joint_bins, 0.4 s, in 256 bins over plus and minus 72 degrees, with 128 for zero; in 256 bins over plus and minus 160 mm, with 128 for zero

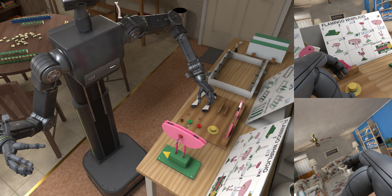R joints -15 15 66 131 -86 67 -155, 345 -408 385, 67 70 -24, 73 -58 35, 81, tips 13 -10 103, 18 89 104, 3 90 105, -11 90 102, -24 88 86. L joints -18 81 -18 104 44 3 62, 457 372 135, 29 -50 -82, -96 -14 -25, 36, tips 12 -15 104, 20 -63 105, 5 -64 106, -8 -34 55, -18 -33 50. Torso joints 826. Base. Camera 868 -386 981, -54 47 -70, 69 73 -4

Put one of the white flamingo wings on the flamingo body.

128 128 128 128 128 128 128 255 128 128 128 128 128 128 128 128 128 128 128 128 128 128 128 127 131 131 123 125 105 123 112 128 128 128 128 128 128 128 128 128 128 128 128 128 128 128 128 128 128 128
